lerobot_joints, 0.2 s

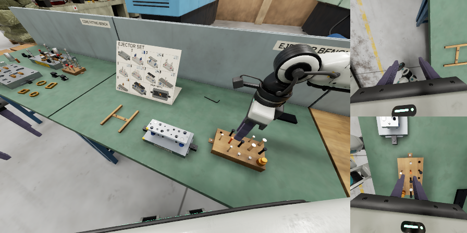R joints 112 68 -107 127 -82 87 9, 355 -275 128, 1 1 -100, 76 -65 0, 29. L joints 85 83 -70 108 94 -104 85, 376 441 171, 0 0 -100, 87 -50 0, 72. Torso joints 328. Base. Head -7 49. Camera 148 -9 495, 65 -8 -75, -12 -99 0
{"right_j1.pos": 111.6, "right_j2.pos": 67.8, "right_j3.pos": -107.2, "right_j4.pos": 127.5, "right_j5.pos": -82.1, "right_j6.pos": 86.9, "right_j7.pos": 8.6, "right_grip.pos": 22, "left_j1.pos": 85.2, "left_j2.pos": 83.5, "left_j3.pos": -70.5, "left_j4.pos": 108.3, "left_j5.pos": 94.2, "left_j6.pos": -104.0, "left_j7.pos": 85.3, "left_grip.pos": 56, "t1.pos": 328.4, "forward.pos": 0.0, "left.pos": 0.0, "turn_left.pos": 0.0, "pan.pos": -6.8, "tilt.pos": 48.8}

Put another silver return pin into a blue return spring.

{"right_j1.pos": 111.6, "right_j2.pos": 77.9, "right_j3.pos": -107.4, "right_j4.pos": 129.3, "right_j5.pos": -84.1, "right_j6.pos": 90.0, "right_j7.pos": 4.3, "right_grip.pos": 22, "left_j1.pos": 85.1, "left_j2.pos": 83.4, "left_j3.pos": -70.5, "left_j4.pos": 108.2, "left_j5.pos": 94.1, "left_j6.pos": -104.0, "left_j7.pos": 85.3, "left_grip.pos": 56, "t1.pos": 328.4, "forward.pos": -0.2, "left.pos": 0.1, "turn_left.pos": 0.0, "pan.pos": -6.8, "tilt.pos": 48.8}
